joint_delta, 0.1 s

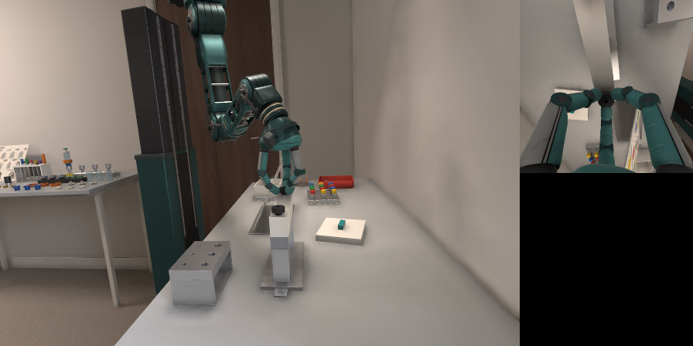R joints 50 6 110 10 -78 166, 345 -286 158, 0 0 -100, -83 56 0, 19, tips 0 -17 151, 15 8 151, -16 9 151. Torso joints 826. Base. Camera 460 -938 317, -25 95 -18, 97 24 -7

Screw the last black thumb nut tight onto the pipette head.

R500501505501496500486t500503499i496499498m504497498 B500500500
